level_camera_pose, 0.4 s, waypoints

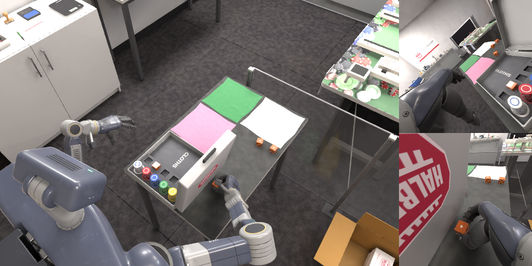R 59 1241 642, -55 76 33, 56 4 83, 26, tips 15 24 125, 24 65 125, 6 64 125, -9 41 58, -21 40 53. L -357 1082 810, 29 94 19, -78 34 -52, 96, tips 15 12 123, 21 -106 124, 4 -106 125, -13 -107 122, -28 -104 102. Base. Camera 1284, -2 80 60, 100 2 0
R515810411445576533556504583026t500500500i500500500m500500500r500500500l500500500 L411771453529594519422534448096t500500500i500500500m500500500r500500500l500500500 B500500500

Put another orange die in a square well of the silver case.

R514802394447580530553504584011t501515497i499492498m500493497r499501499 L411771452
